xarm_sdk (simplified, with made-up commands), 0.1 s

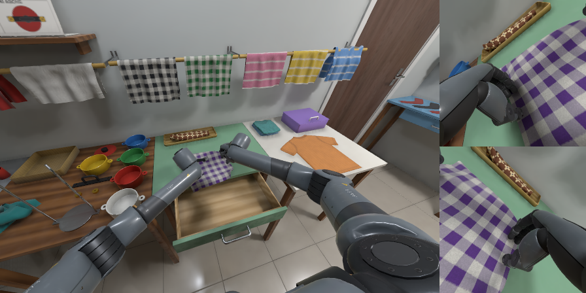R 705 -238 801, 1 2 -100, 99 11 1, 32, tips 16 23 124, 26 72 125, 6 71 125, -13 40 67. L 683 -22 802, 2 1 -100, -100 -9 -2, 32, tips 17 -23 123, 26 -72 125, 6 -72 124, -13 -40 66. Base. Head -17 40. Camera 131 -25 1408, 73 -23 -64, -30 -95 0
right.set_servo_cartesian([704.5, -238.4, 801.3, 179.2, -1.0, 96.5])
right.set_gripper_position(286)
right.move_thumb(16.3, 22.7, 123.7)
right.move_index(25.8, 71.6, 124.7)
right.move_middle(5.6, 71.5, 125.1)
right.move_ring(-13.1, 39.8, 67.0)
left.set_servo_cartesian([682.8, -22.0, 801.6, -178.8, 0.3, -84.6])
left.set_gripper_position(288)
left.move_thumb(16.5, -22.6, 123.3)
left.move_index(25.8, -71.6, 124.5)
left.move_middle(5.6, -71.5, 124.5)
left.move_ring(-13.1, -40.3, 66.5)
base.move(0.0, 0.0, 0.0)
head.move(-17.3, 40.0)

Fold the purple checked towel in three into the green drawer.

right.set_servo_cartesian([704.7, -238.5, 799.0, 179.2, -1.0, 96.5])
right.set_gripper_position(288)
right.move_thumb(16.5, 23.3, 123.8)
right.move_index(25.7, 71.7, 124.7)
right.move_middle(5.6, 71.5, 125.0)
right.move_ring(-13.2, 39.7, 67.0)
left.set_servo_cartesian([683.0, -22.1, 799.4, -178.8, 0.3, -84.6])
left.set_gripper_position(290)
left.move_thumb(16.7, -22.7, 123.3)
left.move_index(25.6, -71.2, 124.5)
left.move_middle(5.6, -71.1, 124.4)
left.move_ring(-13.3, -40.4, 66.3)
base.move(-0.2, 0.0, 0.0)
